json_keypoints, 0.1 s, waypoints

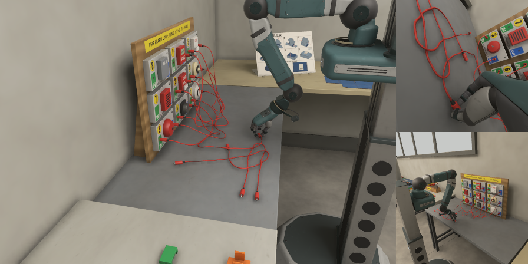R 367 25 815, 15 -30 -94, 87 50 -2, 3, tips 15 32 125, 16 57 125, 7 44 71. Base. Camera 155 1236 1442, 34 -83 -45, -93 -36 -4
{"arm": {"points": [348.2, 60.7, 928.4, 356.7, 19.1, 815.6, 376.7, 30.6, 815.2], "thumb": [15.2, 32.2, 124.9], "index": [16.0, 56.8, 125.2], "middle": [6.7, 43.8, 70.7]}, "base": [0.0, 0.0, 0.000]}

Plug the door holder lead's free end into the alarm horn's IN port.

{"arm": {"points": [320.1, 79.2, 910.4, 363.6, 22.2, 813.6, 377.4, 37.2, 813.1], "thumb": [15.3, 36.6, 124.4], "index": [16.4, 54.1, 125.4], "middle": [6.6, 43.7, 71.2]}, "base": [0.2, 0.0, 0.001]}
